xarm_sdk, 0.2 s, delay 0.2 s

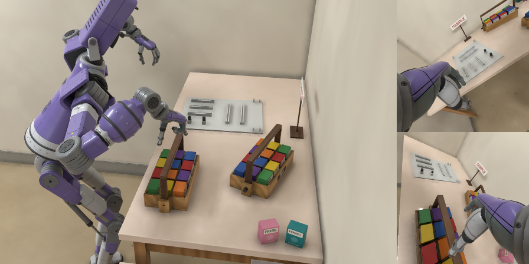R 338 -359 222, 0 0 -100, 92 39 0, 69, tips 15 -12 123, 16 101 125, 6 44 74, -10 41 66. L 340 360 222, 0 0 -100, -92 39 0, 38, tips 16 -20 125, 21 -73 126, 4 -73 126, -13 -74 122. Base. Camera 127 -1662 1064, 19 83 -53, 97 -23 0
right.set_servo_cartesian([337.7, -359.1, 221.7, 180.0, -0.2, 112.8])
right.set_gripper_position(615)
right.move_thumb(15.3, -12.1, 123.1)
right.move_index(15.9, 101.1, 125.2)
right.move_middle(6.0, 43.7, 74.4)
right.move_ring(-10.0, 40.6, 65.9)
left.set_servo_cartesian([339.9, 359.7, 221.6, -179.9, -0.2, -113.0])
left.set_gripper_position(339)
left.move_thumb(15.5, -20.1, 124.8)
left.move_index(21.0, -73.5, 125.7)
left.move_middle(4.4, -73.3, 125.7)
left.move_ring(-12.7, -73.7, 121.9)
base.move(0.0, 0.0, 0.0)

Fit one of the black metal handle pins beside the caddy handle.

right.set_servo_cartesian([365.5, -328.6, 212.3, 178.7, 3.5, 116.6])
right.set_gripper_position(484)
right.move_thumb(14.9, -0.4, 124.3)
right.move_index(14.8, 90.9, 125.4)
right.move_middle(6.0, 44.0, 73.8)
right.move_ring(-10.0, 40.6, 66.0)
left.set_gripper_position(340)
left.move_thumb(15.5, -19.4, 124.8)
left.move_index(20.9, -72.8, 125.0)
left.move_middle(4.4, -73.1, 125.4)
left.move_ring(-12.7, -73.8, 121.8)
